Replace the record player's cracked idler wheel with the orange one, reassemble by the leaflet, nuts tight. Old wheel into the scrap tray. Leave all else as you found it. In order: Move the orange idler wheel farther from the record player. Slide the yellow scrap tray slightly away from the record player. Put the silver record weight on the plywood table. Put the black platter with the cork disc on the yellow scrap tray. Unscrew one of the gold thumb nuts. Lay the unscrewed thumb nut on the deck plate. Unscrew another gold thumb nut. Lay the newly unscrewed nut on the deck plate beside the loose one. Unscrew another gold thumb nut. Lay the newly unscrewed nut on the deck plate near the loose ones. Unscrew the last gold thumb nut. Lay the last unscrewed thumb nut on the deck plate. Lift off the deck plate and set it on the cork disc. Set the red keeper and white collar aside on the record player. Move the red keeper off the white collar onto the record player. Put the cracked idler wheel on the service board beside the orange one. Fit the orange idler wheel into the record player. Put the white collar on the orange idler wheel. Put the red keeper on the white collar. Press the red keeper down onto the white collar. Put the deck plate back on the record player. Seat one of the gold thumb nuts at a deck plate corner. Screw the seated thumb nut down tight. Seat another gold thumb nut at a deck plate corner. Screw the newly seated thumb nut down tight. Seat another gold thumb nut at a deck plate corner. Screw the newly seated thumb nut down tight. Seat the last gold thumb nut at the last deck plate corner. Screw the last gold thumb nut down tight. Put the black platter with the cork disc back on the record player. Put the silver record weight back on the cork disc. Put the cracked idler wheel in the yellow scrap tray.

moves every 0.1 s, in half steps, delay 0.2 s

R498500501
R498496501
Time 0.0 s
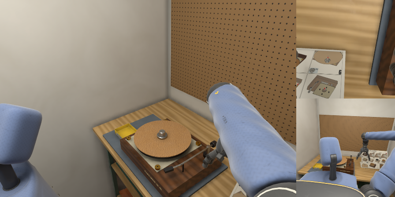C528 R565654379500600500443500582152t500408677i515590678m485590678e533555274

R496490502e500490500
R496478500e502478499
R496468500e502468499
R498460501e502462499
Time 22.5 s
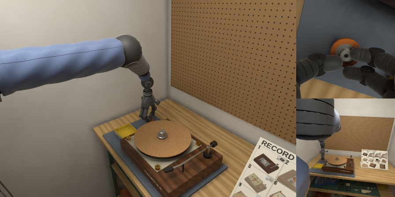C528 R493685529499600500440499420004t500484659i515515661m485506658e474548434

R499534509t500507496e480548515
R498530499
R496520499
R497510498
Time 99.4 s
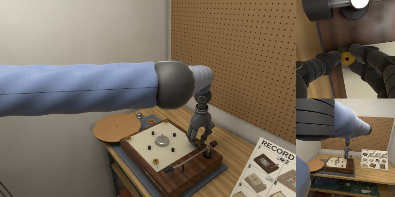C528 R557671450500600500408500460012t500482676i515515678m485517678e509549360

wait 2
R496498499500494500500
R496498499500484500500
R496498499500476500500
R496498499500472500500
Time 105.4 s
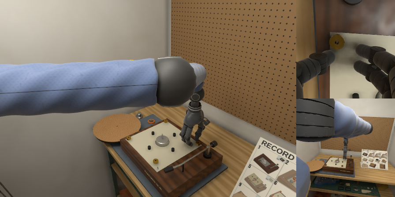C528 R550669454501600500418501443031t500472677i515525678m485525678e509547360

R521496415
R465500452t500499500
R426498520
R426498570
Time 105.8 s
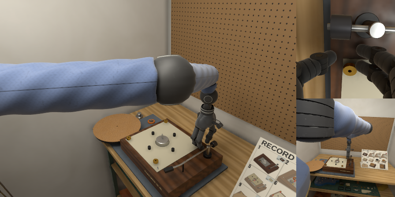C528 R561669444500600500418500443031t500473676i515526678m485527679e509546357

R471500582t500503500
R529506554
R567500483
R565500428
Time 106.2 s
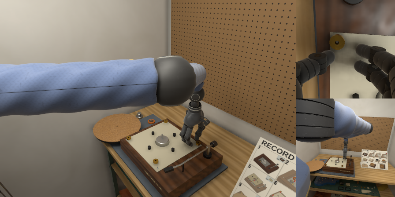C528 R550669454501600500418501443032t500472677i515526678m485526678e509547361

R524502446501510498500
R473504501501522498500e503502492
R461506525498526499500m500495499
R480506511498524499500
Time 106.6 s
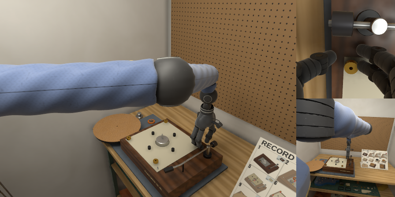C528 R561670447499600500416500445032t500473677i515526678m485529679e509548359

R497506498500516500500m500499500
hold
hold
R494498501
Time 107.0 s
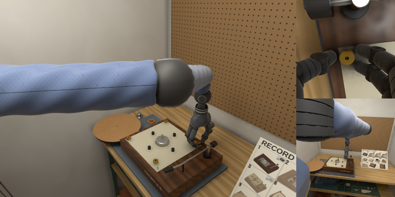C528 R557671450500600500408500460030t500473677i515526678m485525678e509549360

Rt500504500i500495500m500495500
Rt500505500i500494500m500494500
R498498499t500505500
Rt500505500i500494500m500494500
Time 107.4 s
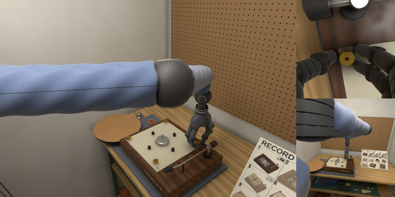C528 R557671450500600500408500460028t500474677i515525678m485524678e509549360

Rt500505500i500494500m500494500
Rt500505500i500494500m500499500
Rt500501499i500499499m500498499
Rt500506498i500495498m500494498
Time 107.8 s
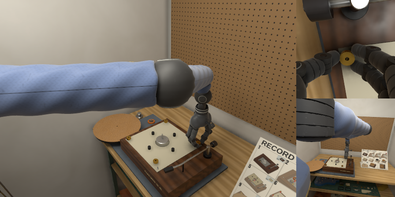C528 R557671450500600500408500460016t500480677i515518679m485519679e509549360

Rt500510496i500492497m500490497
Ri500492497m500491497
Rt500510496i500492497m500491497
Rt500511496i500492497
Rt500512495i500491496m500490496
Rt500513495i500490496m500489496
Rt500514494
Rm500489496
R497498501500498500500
R497498501500488500500
R496498499501478498500
R496498499501474498500
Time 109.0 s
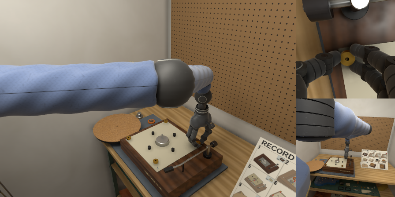C528 R557671450500600500408500460012t500482676i515516678m485517678e509549360

R496498499500474500500
R496496499500480500500
R496492499500490500500
R497484498
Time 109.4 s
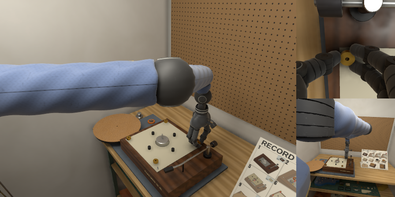C528 R557671450500600500416500445013t500481676i515516678m485517678e509548360

R497478498
R496472499500502500500
R496476499
R493480500
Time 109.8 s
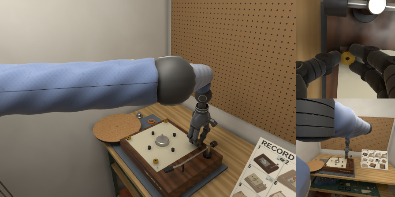C528 R557669450500600500419500442012t500482676i515516678m485517678e509546359

R485482497
R459488489
R433496481
R411500474
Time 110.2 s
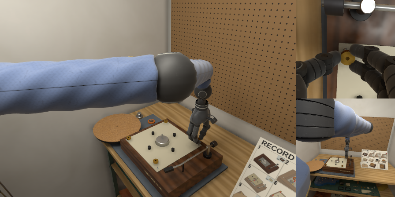C528 R555665449500600500418500442012t500482676i515516678m485517678e509544358

R397500471e504494447
R392500470
R390500469
R392502467
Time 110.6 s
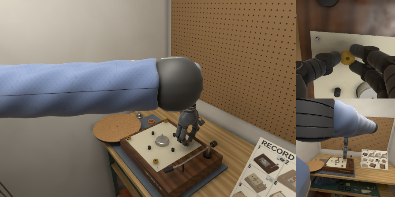C528 R538664445501600500418501442012t500482676i515516678m485517678e510543346

R392500467
R390500469
R395500470
R410502475
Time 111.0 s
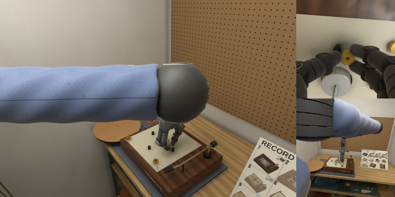C528 R516664438501600500418501442012t500482676i515516678m485517678e510544336

R429506481e500498490
R455516489
R480526494499502502500
R494530498
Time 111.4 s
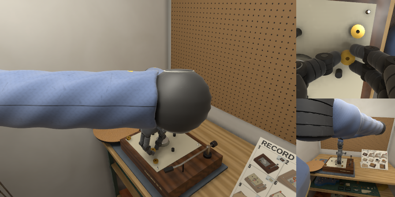C528 R497665433501600500418501442012t500482676i515516678m485517678e510545332

R496528499
R496516499
hold
hold
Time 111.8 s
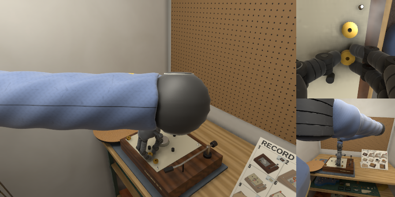C528 R495671432500600500418500443012t500482676i515516678m485517678e510547333

Rt500507498i500495499m500494498
Rt500501500i500499500m500499500
Rt500498500i500501500m500501500
Rt500498500i500503500m500503500
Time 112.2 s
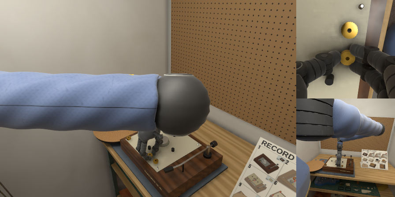C528 R495671432500600500418500443013t500481676i515516678m485517678e510548333

Rt500497499i500504499m500504499
Rt500494500i500509500m500508500
Ri500507500m500507500
Rm500504500
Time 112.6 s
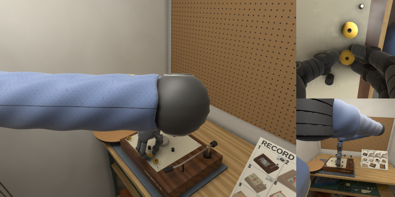C528 R495671432500600500418500443019t500478676i515519678m485520678e510548333

hold
hold
R498486503
R497462508
R495456533
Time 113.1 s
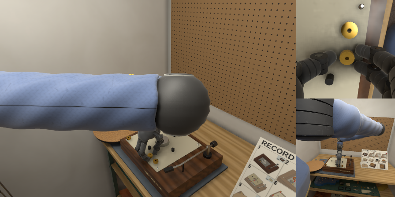C528 R495671432500600500418500443030t500473677i515525678m485526678e510548333

R493472568
R492490594
R492498608
R501498609e492494611
